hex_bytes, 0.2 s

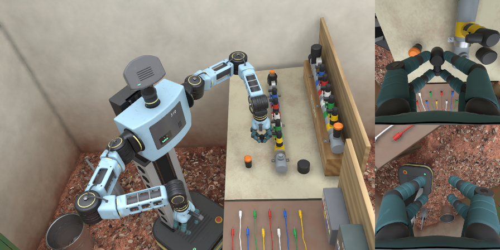R -234 1164 695, 0 100 0, -57 0 -82, 35, tips 18 -25 131, 19 26 131, -19 25 131, -19 -25 131. L 122 1201 1141, 0 100 -1, 99 0 -16, 17, tips 19 16 130, 19 -18 130, -19 -12 130, -19 12 130. Base. Camera 1380, -14 67 73, 98 20 0

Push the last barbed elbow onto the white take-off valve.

800800800800800800B0A800800800800800800800800800800800800A508497437FE7F6BACFB1800800800800800800800800800800800800800800800
